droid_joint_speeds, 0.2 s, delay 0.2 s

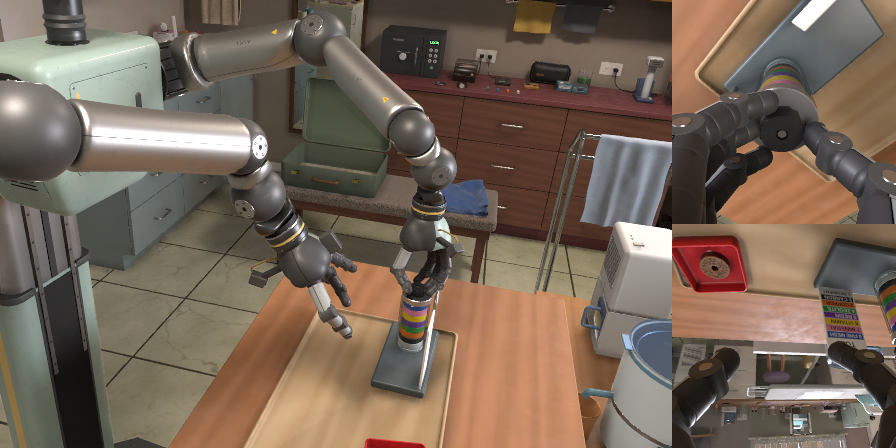R joints 110 33 -113 115 -56 -20 59, 602 -82 226, 54 19 -82, -34 94 0, 62, tips 0 -41 145, 23 103 129, 0 39 147, -23 102 129. L joints 110 8 -138 64 -56 37 -165, 673 146 166, 0 0 -100, -70 -71 0, 28, tips 0 22 145, 23 -13 145, 0 -24 147, -23 -14 145. Torso joints 817. Base. Camera 830 -825 760, -29 85 -44, 94 35 6

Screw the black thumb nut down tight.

[0.00, 0.00, 0.00, 0.00, 0.00, 0.00, 0.00, 0.50, 0.000, 0.000, 0.000, 0.000, 0.000, 0.000, 0.000, 0.000, 0.000, 0.000, 0.000, 0.000, 0.12, -0.01, 0.00, 0.02, -0.06, 0.09, -0.02, 0.73, 0.000, 0.020, 0.001, 0.000, -0.014, 0.000, 0.000, -0.017, 0.001, 0.000, -0.016, 0.000, 0.000, 0.000, 0.000, 0.00]
